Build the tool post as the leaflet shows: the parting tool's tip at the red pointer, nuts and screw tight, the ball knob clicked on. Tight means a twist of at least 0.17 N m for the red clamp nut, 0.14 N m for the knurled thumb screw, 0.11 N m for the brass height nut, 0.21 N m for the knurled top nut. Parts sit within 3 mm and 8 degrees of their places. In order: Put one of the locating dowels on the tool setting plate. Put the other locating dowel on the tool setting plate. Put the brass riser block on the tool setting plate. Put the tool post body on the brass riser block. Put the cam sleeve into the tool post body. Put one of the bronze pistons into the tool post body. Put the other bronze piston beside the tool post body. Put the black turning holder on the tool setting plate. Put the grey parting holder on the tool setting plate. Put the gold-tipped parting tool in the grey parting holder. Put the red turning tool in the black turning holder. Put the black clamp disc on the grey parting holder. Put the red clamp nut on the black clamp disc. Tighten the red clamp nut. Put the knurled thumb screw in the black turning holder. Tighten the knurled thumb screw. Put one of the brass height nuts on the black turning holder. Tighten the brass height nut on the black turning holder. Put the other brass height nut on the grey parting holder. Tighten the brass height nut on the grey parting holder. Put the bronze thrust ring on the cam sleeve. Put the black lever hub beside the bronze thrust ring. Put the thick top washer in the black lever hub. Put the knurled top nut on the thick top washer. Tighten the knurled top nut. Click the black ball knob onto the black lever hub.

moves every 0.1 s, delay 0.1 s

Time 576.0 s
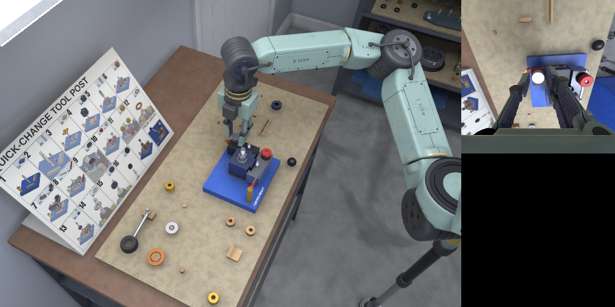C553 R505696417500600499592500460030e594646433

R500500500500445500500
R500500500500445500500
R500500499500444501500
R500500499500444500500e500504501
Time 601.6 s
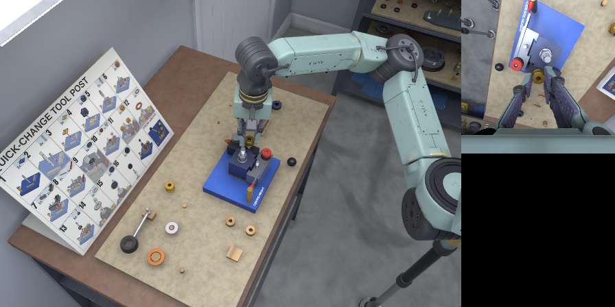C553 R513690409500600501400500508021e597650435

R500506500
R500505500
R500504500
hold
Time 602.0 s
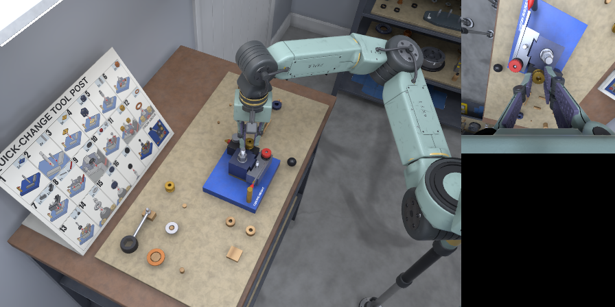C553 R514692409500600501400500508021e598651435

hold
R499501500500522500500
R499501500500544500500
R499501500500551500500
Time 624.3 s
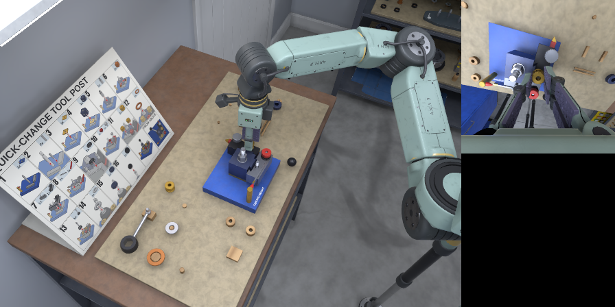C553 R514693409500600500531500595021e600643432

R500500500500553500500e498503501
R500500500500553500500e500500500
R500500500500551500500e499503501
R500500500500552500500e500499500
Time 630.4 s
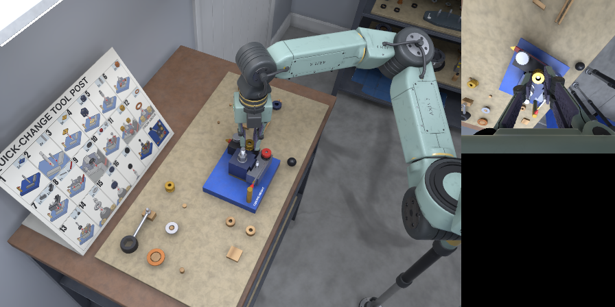C553 R514693409500600500600500496021e600643433

R500500500500541500500
R500500500500530500510e501497499
R500500500500516500506
hold
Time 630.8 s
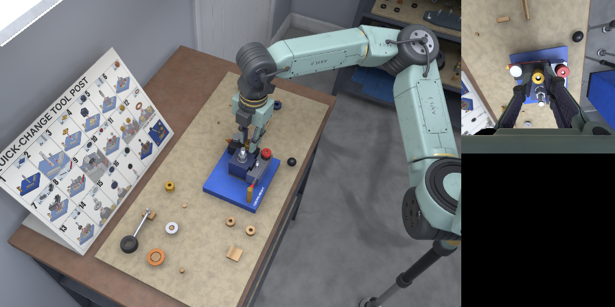C553 R513693409500600500577500437023e601642432

R500500500500501500500
hold
hold
R500500500500477500500
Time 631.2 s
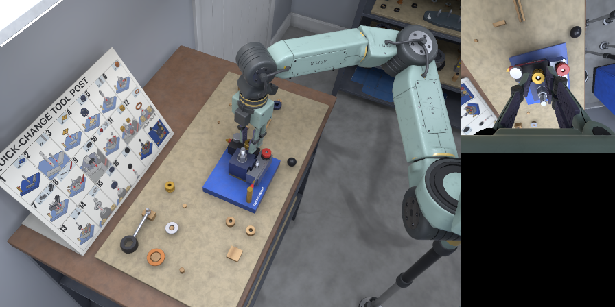C553 R513693409500600500576500435027e601641432

R500500500500455500500e495519507
R500500500500449500500
R500500500500448500500
R500500500500448500500
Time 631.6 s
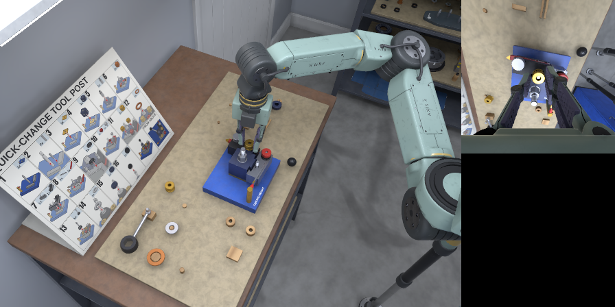C553 R513693409500600499598500482027e599648434

R500500500500448500500e496508502
R500500500500447500500e498501500
R500500499500447500500
R500500499500447500500e500499500
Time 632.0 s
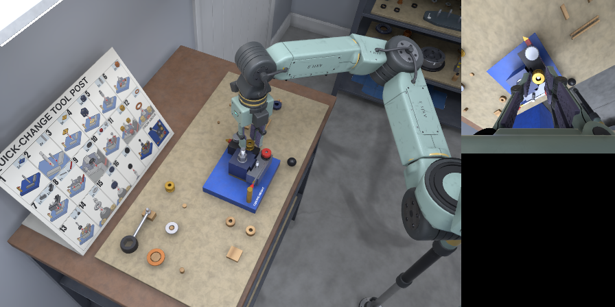C553 R514693409501600499576500565027e597653435

R500500500500448500500
R501499500500448500500e501499500
R500500500500448500500e501497499
R500500500500448500500e501500500
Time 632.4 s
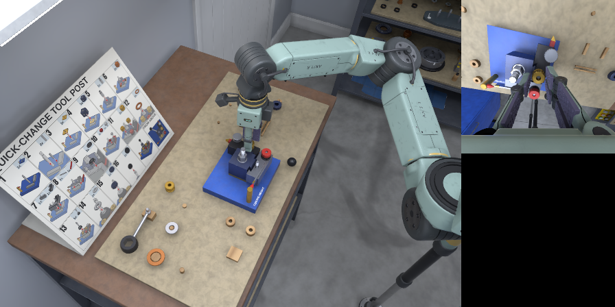C553 R514693409501600500517500599027e597652435

R500500500500449500500e502499500
R500500500500448500500
R500500500500448500500e502498500
R500501500500448500500e502498500
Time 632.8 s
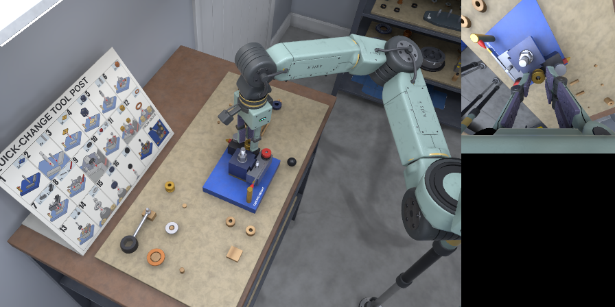C553 R514693409501600501441500581027e597652435

R501500501500450500500
R500500500500458500500e501500500
R499500500500471500487e503492498
R500499500500484500500
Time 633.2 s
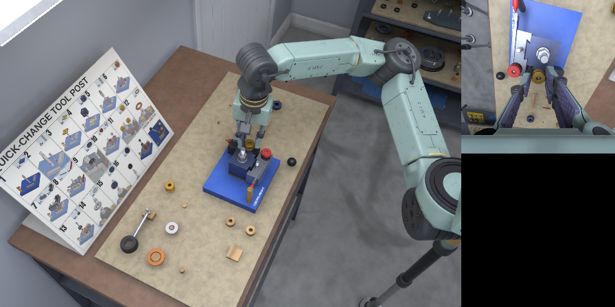C553 R514693409500600501402500522027e598652436

hold
hold
R500500500500500500500
hold
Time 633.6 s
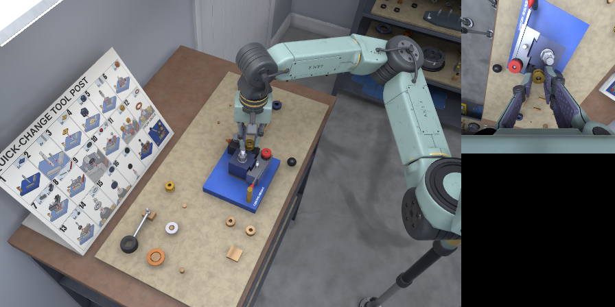C553 R514693409500600501400500508022e598651435

R500500500500500500490
hold
hold
hold
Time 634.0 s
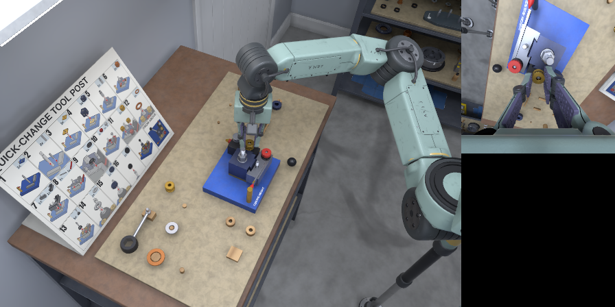C553 R514693409500600501400500508021e598651435

hold
R500500500500523500500
R500500500500547500500
R500500500500554500500
R500500500500554500500
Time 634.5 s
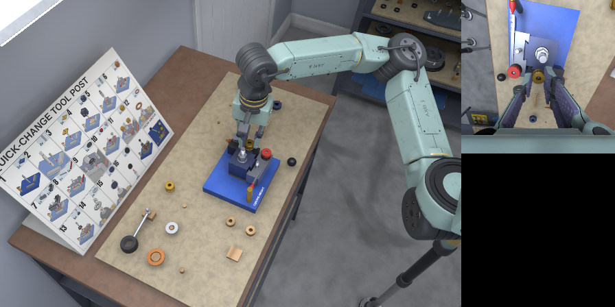C553 R514693409500600500409500542021e599648434

R500500500500557500500e502490496
R500500500500556500500e501495498
R500500500500555500500e499502501
R500500500500555500500e500500500
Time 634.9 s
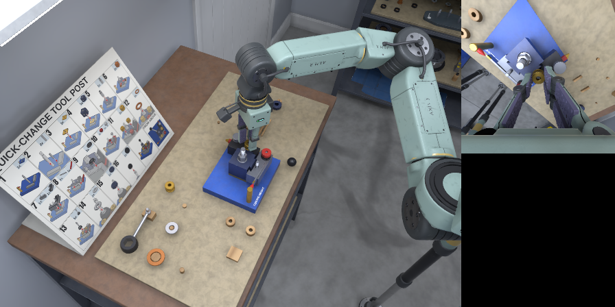C553 R514693409500600500470500596021e600643432

R500500500500555500500e499502500
R500500500500556500500e500498499
R500500500500555500500e499500500
R500500500500555500500e501499500
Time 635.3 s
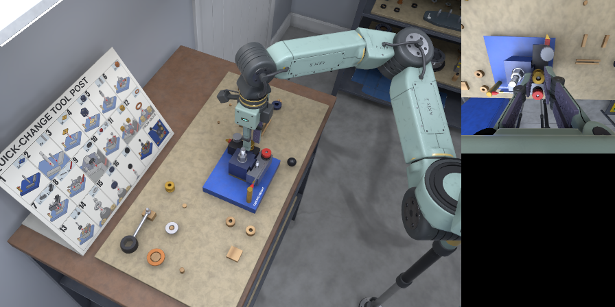C553 R513693409500600500560500580021e600643433

R500500500500555500500e500503501
R500500500500554500500
R500500500500544500500e500500500
R500500500500535500500e498507503
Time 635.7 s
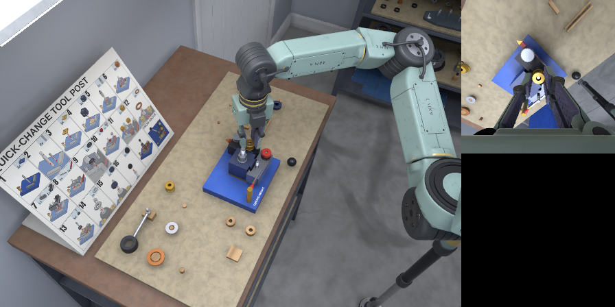C553 R513693409500600500598500520021e600643432

R500500500499532500500
R500500500499531500500e501495498
R500500499500531500500e498504501
R499500499500528500500
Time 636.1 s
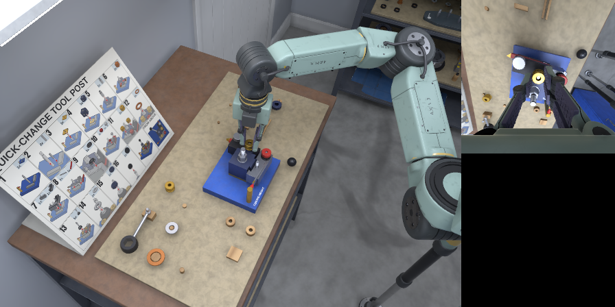C553 R514693410500600499596500471021e601643432

R499500499500518500500e499501500
hold
hold
hold
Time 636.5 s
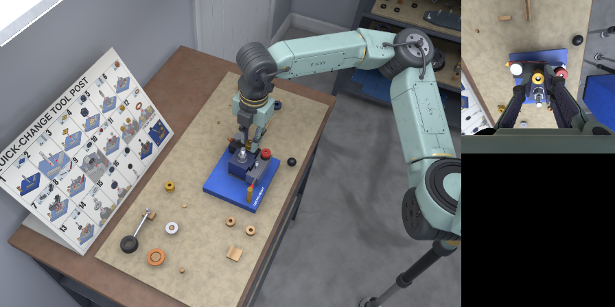C553 R514693409501600500585499447022e600644433

hold
R498500500500510501500
R498500500500517501500
R498500500500513500500
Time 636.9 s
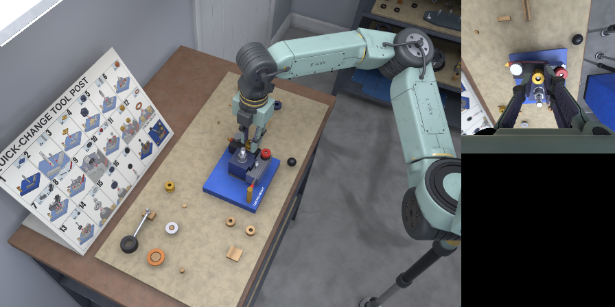C553 R514693409500600500580500440021e601643432

R499500500500505500500
hold
hold
hold
hold
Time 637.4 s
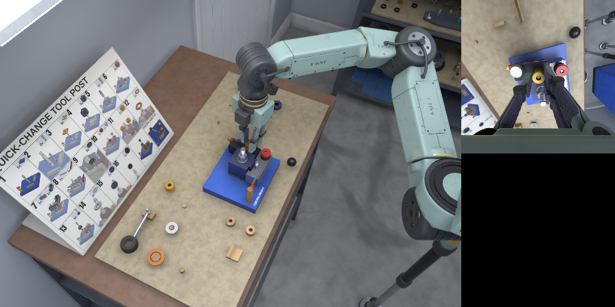C553 R514693409500600500575500434021e600643432

R499500501500499500500
R499500501500497500500
R499500500500495501500
R499500500500493501500
R499500500500493500500
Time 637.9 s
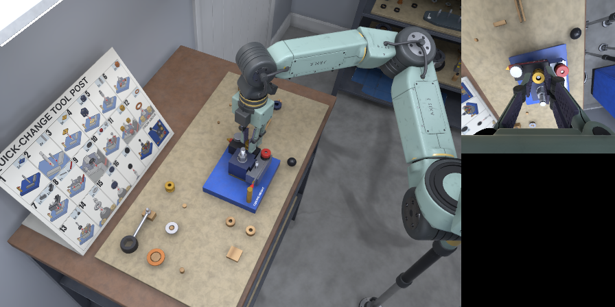C553 R514693409500600500578500437021e600643432

R500500500500495500500
hold
hold
R500500500500499500510
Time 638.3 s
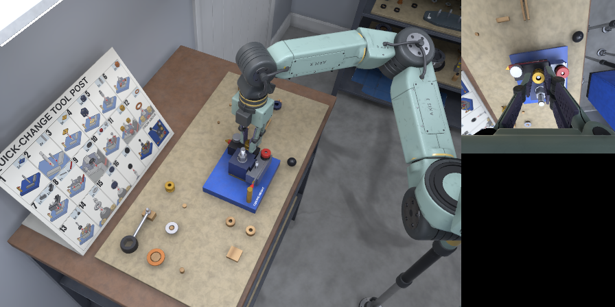C553 R514693409500600500582500443021e600644433

R500500500500499500506
hold
hold
hold
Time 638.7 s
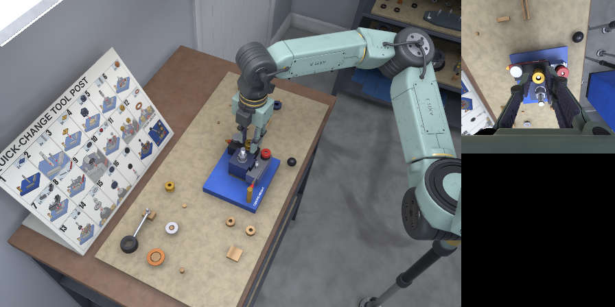C553 R514693409500600500582500443027e600644433

hold
R500493500
R500485500
R500474500
R498467499500499500500
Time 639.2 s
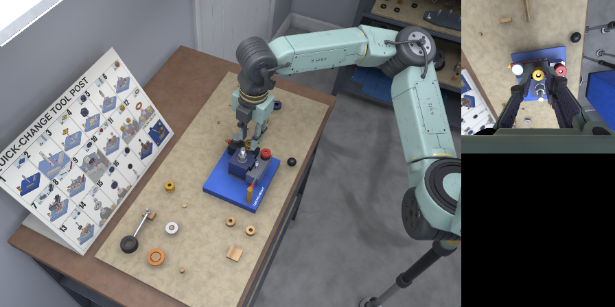C553 R514689409500600500582500443027e600642432

R492472497500497500500
R484484494500495500510
R475500490500491500500
R467514487500488500500
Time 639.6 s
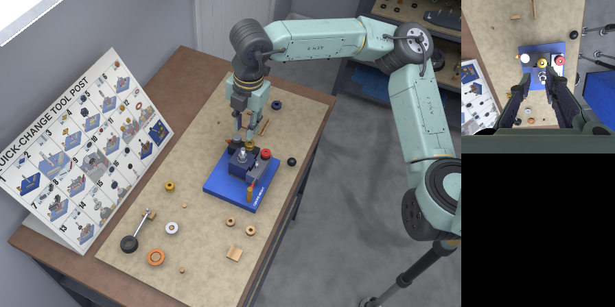C553 R509679408500600499586500448028e596638429

R462523485500486500500
R461526484501485500500
R460527483501485501500e459519493
R458528483500485501500
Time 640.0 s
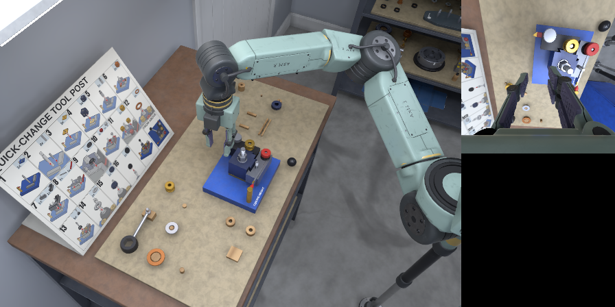C553 R492689401501600500595499468037e579642427

R459528484500485501500
R459528483500484501500
R459528483501484501500
R461527484501486501500
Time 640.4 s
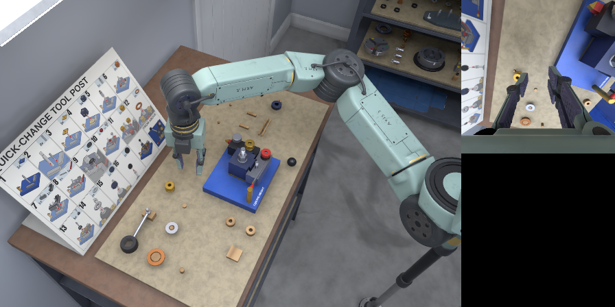C553 R472702393501600500600499494037e557652419

R469522488500489501500
R480516493500493501500
R491509497500496502500
R497504499
